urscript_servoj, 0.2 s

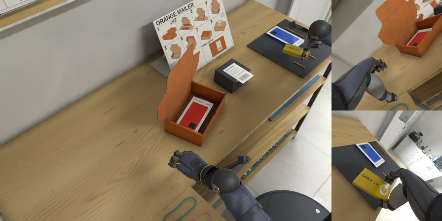R joints -26 40 27 130 8 -114 88, 279 -524 963, 0 -3 -100, -8 -100 3, 49, tips 15 11 124, 23 75 125, 7 75 125, -10 43 56, -22 42 51. L joints 4 51 -13 117 48 -50 5, 507 265 965, 22 -11 -97, -88 41 -25, 84, tips 15 3 124, 21 -96 125, 4 -96 125, -13 -97 122, -28 -96 107. Torso joints 789. Base. Camera 348 742 1855, 29 -58 -76, -89 -45 0
servoj([-0.4569, 0.7050, 0.4721, 2.2698, 0.1440, -1.9890, 1.5359]) # right
rq_move(125) # right
set_thumb([0.015, 0.011, 0.124]) # right
set_index([0.023, 0.075, 0.125]) # right
set_middle([0.007, 0.075, 0.125]) # right
set_ring([-0.010, 0.043, 0.056]) # right
set_little([-0.022, 0.042, 0.051]) # right
servoj([0.0623, 0.8896, -0.2190, 2.0484, 0.8325, -0.8715, 0.0923]) # left
rq_move(32) # left
set_thumb([0.015, 0.003, 0.124]) # left
set_index([0.021, -0.096, 0.125]) # left
set_middle([0.004, -0.096, 0.125]) # left
set_ring([-0.013, -0.097, 0.122]) # left
set_little([-0.028, -0.096, 0.107]) # left
set_torso([0.789])
set_base([0.000, 0.000, 0.0000])

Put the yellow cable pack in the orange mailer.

servoj([-0.3498, 0.7476, 0.2896, 2.2882, 0.1214, -1.9880, 1.5350]) # right
rq_move(165) # right
set_thumb([0.017, 0.032, 0.122]) # right
set_index([0.022, 0.065, 0.123]) # right
set_middle([0.006, 0.064, 0.122]) # right
set_ring([-0.010, 0.042, 0.056]) # right
servoj([0.0602, 0.8890, -0.2195, 2.0465, 0.8319, -0.8679, 0.0905]) # left
rq_move(31) # left
set_thumb([0.014, 0.003, 0.124]) # left
set_index([0.021, -0.096, 0.126]) # left
set_little([-0.028, -0.098, 0.106]) # left
set_torso([0.790])
set_base([0.000, 0.000, -0.0002])
